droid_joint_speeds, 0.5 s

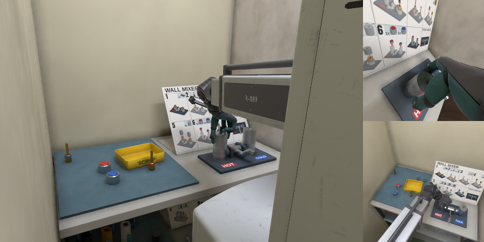R joints 8 84 59 -33 -66 68, 640 -164 99, 1 2 -100, 40 -92 -1, 68, tips 15 6 122, 24 89 123, 6 89 123, -8 31 78, -18 33 70. Torso joints 699. Base. Camera -147 353 433, 88 -39 -28, -40 -92 2

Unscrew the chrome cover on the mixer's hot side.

[-0.03, 0.04, 0.206, 0.10, -1.18, 1.60, 0.39, 0.000, 0.010, 0.000, 0.000, -0.017, 0.000, 0.002, -0.010, 0.000, 0.000, 0.000, 0.000, 0.000, 0.000, 0.000, 0.000, 0.000, 0.000, 0.000]
